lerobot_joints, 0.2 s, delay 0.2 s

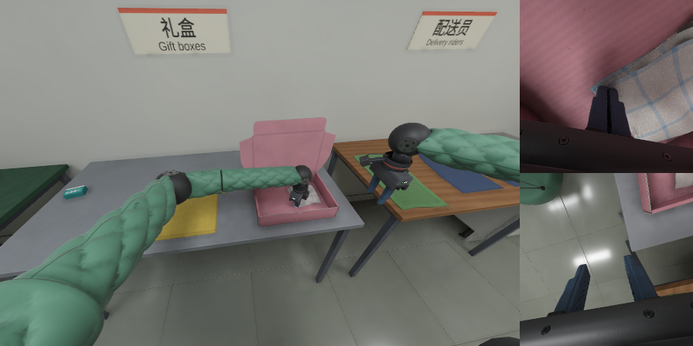R joints 120 84 -120 132 92 -88 -43, 529 -440 271, -1 0 -100, 100 0 -1, 45. L joints 71 5 -94 83 67 -78 130, 728 -252 18, 9 -8 -99, 75 -65 12, 2. Torso joints 728. Base. Camera 148 -14 699, 78 -6 -62, -8 -100 0
{"right_j1.pos": 120.0, "right_j2.pos": 84.0, "right_j3.pos": -120.4, "right_j4.pos": 132.4, "right_j5.pos": 91.6, "right_j6.pos": -87.7, "right_j7.pos": -42.5, "right_grip.pos": 41, "left_j1.pos": 71.5, "left_j2.pos": 4.6, "left_j3.pos": -93.5, "left_j4.pos": 83.2, "left_j5.pos": 67.2, "left_j6.pos": -77.6, "left_j7.pos": 130.1, "left_grip.pos": 1, "t1.pos": 728.1, "forward.pos": 0.0, "left.pos": 0.0, "turn_left.pos": 0.0}

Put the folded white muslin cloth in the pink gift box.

{"right_j1.pos": 120.1, "right_j2.pos": 84.0, "right_j3.pos": -120.4, "right_j4.pos": 132.5, "right_j5.pos": 91.6, "right_j6.pos": -87.7, "right_j7.pos": -42.5, "right_grip.pos": 41, "left_j1.pos": 70.1, "left_j2.pos": 7.6, "left_j3.pos": -90.1, "left_j4.pos": 85.8, "left_j5.pos": 68.5, "left_j6.pos": -73.0, "left_j7.pos": 127.7, "left_grip.pos": 4, "t1.pos": 728.0, "forward.pos": 0.0, "left.pos": 0.0, "turn_left.pos": 0.0}
